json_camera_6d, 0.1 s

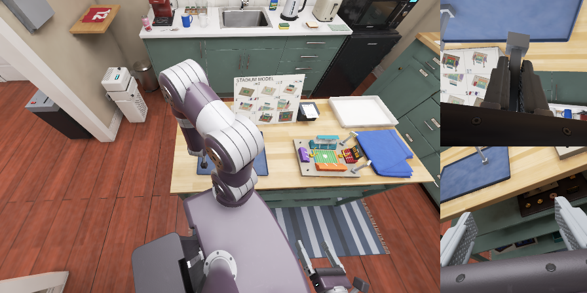R 325 349 573, -7 -59 81, 98 11 17, 94. L -32 -21 807, 21 -11 97, -94 -30 17, 15. Base. Head 67 60. Camera 864, 1 -51 -86
{"right": {"position": [0.325, 0.349, 0.573], "rotation": [0.185, -0.802, -0.567, 0.980, 0.109, 0.166], "gripper": 0.094}, "left": {"position": [-0.032, -0.021, 0.807], "rotation": [-0.270, 0.948, 0.168, -0.940, -0.298, 0.169], "gripper": 0.015}, "base": [0.000, 0.000, 0.000], "head": [1.177, 1.045]}

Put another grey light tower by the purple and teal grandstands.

{"right": {"position": [0.326, 0.349, 0.574], "rotation": [0.187, -0.803, -0.566, 0.980, 0.110, 0.168], "gripper": 0.094}, "left": {"position": [0.020, -0.033, 0.807], "rotation": [-0.307, 0.935, 0.177, -0.920, -0.339, 0.194], "gripper": 0.000}, "base": [0.000, 0.000, 0.000], "head": [1.175, 1.046]}
